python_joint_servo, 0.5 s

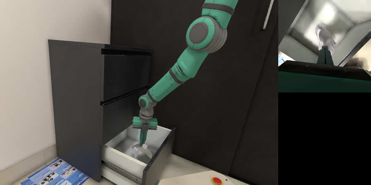R joints -51 6 28 37 -11 -38 -134, 364 147 229, 11 -2 -99, -26 -97 0, 2. Camera -329 413 746, 92 -29 -27, -28 -96 9
arm.servo_j([-0.887, 0.105, 0.495, 0.651, -0.188, -0.659, -2.343])
arm.gripper.move(0.002)

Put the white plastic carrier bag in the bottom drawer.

arm.servo_j([-0.767, 0.213, 0.523, 0.418, -0.317, -0.535, -2.353])
arm.gripper.move(0.000)
